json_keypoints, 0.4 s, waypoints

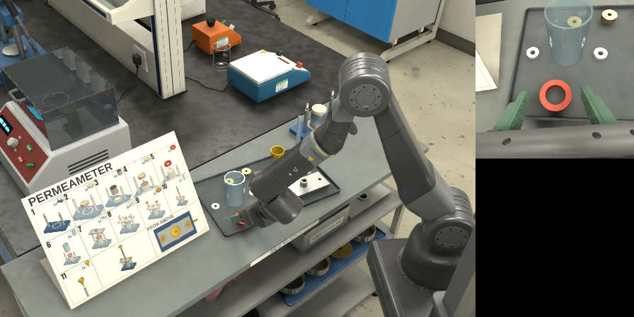R 261 462 45, 59 35 -73, 51 -86 0, 70. Base. Camera -779 572 1140, 76 -6 -65, -7 -100 1
{"arm": {"points": [190.4, 420.2, 132.1, 238.5, 501.0, 45.0, 284.3, 423.3, 44.9]}, "base": [0.0, 0.0, 0.000]}

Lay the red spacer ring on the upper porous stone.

{"arm": {"points": [202.1, 426.1, 109.0, 250.2, 507.1, 22.0, 296.0, 429.3, 21.8]}, "base": [0.0, 0.1, 0.000]}
